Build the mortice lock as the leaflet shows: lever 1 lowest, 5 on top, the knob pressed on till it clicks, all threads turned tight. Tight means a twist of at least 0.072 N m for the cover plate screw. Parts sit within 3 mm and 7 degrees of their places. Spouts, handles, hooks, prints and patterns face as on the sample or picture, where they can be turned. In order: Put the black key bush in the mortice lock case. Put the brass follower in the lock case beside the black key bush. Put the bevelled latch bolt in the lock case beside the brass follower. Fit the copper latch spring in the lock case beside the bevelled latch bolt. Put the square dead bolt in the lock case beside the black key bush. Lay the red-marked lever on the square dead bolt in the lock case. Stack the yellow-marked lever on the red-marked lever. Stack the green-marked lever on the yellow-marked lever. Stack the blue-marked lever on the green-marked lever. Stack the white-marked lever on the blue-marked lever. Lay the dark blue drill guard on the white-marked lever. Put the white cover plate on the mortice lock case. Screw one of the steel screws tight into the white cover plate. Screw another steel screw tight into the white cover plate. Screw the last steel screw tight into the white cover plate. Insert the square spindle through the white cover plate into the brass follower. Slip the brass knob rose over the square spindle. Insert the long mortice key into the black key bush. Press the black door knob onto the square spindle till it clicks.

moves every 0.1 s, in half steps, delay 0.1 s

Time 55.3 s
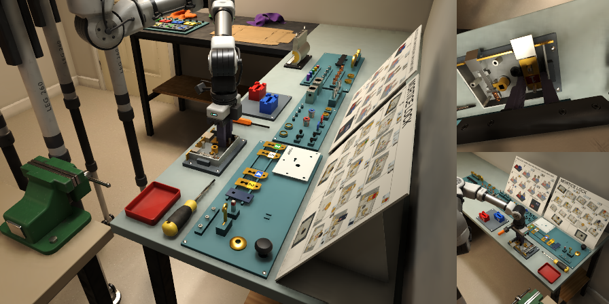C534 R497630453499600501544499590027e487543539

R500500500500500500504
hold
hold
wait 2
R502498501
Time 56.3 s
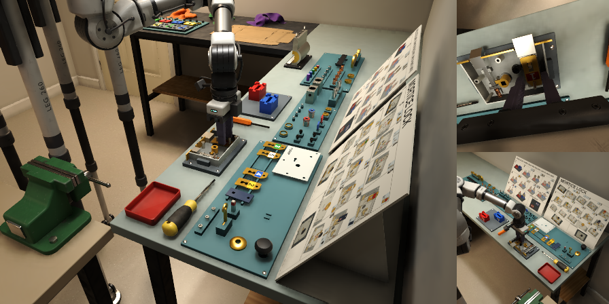C534 R497626453499600501544500590031e486541539

R514480463
R523490438
R531498413
R537504396
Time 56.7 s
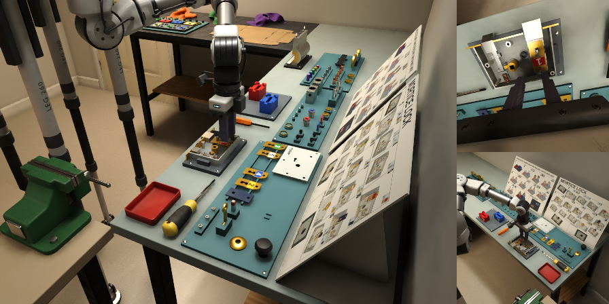C534 R500621445499600501544500590031e490539532

R543508386
R544508384
R538510395
R531514413
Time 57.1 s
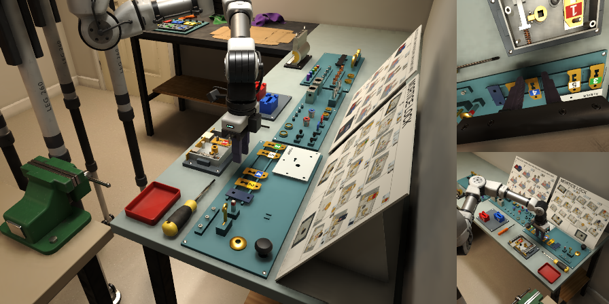C534 R508623422499600502544499590031e500543509

R523520440
R514522463
R508514484
R504504495
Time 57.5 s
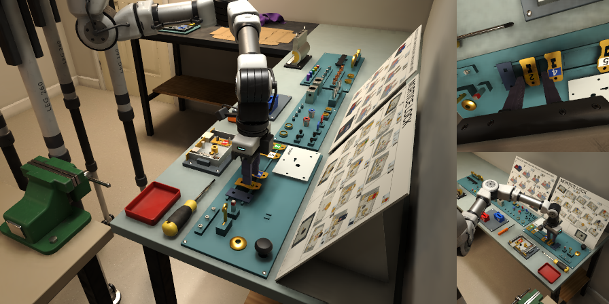C534 R513627408499600502544499590031e502547495

hold
hold
R500508500500500500504
R498514499
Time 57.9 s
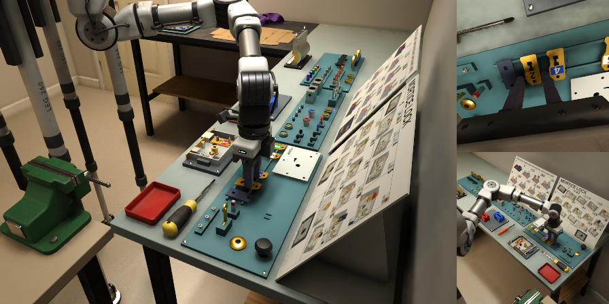C534 R513627407499600501544499590031e502547494

R498516499
R499514502
R501510503
hold
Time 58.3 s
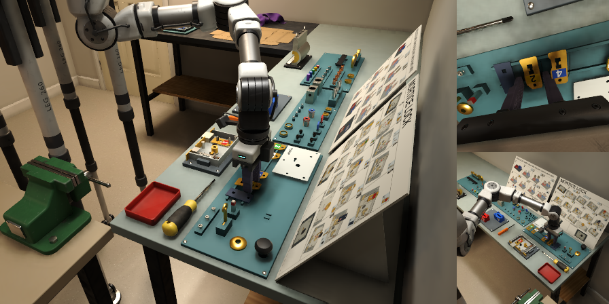C534 R513631407499600502544499590035e502549494

hold
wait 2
R500500500500498500465
hold
hold
